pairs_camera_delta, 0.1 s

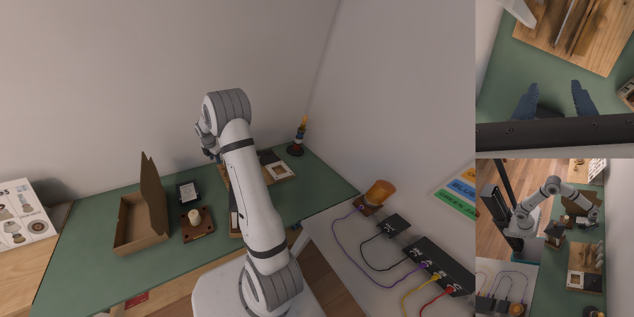R -126 6 888, 11 64 76, 77 42 -47, 46. Base. Camera 799, 0 -74 -67

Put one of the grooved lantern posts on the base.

position x=+11 y=-35 z=+30 rotation rx=-0.5 ry=+7.1 rz=+7.1 | base forward=+0 left=+0 turn_left=+0.0
